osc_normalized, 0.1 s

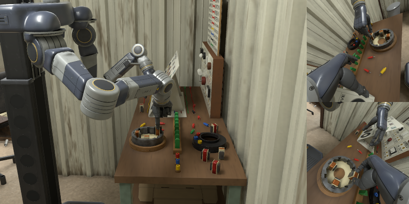R 429 -36 87, -1 -1 -100, -1 100 -1, 7, tips 15 31 124, 15 61 125, 6 45 63, -10 42 56, -22 42 51. L 398 185 121, 0 0 -100, -71 71 -1, 96, tips 15 12 123, 21 -106 124, 4 -106 125, -13 -107 122, -28 -104 102. Base. Camera 489 -1177 583, -6 94 -33, 100 6 -1

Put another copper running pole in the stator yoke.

[0.001, 0.002, -0.017, 0.000, 0.000, 0.000, 1.00, 0.000, 0.000, 0.000, 0.000, 0.000, 0.000, 0.000, 0.000, 0.000, 0.000, 0.000, 0.000, 0.000, 0.000, 0.000, 0.000, 0.000, 0.000, 0.000, 0.000, 0.000, -1.00, 0.000, 0.000, 0.000, 0.000, 0.000, 0.000, 0.000, 0.000, 0.000, 0.000, 0.000, 0.000, 0.000, 0.000, 0.000, 0.000, 0.000, 0.000]
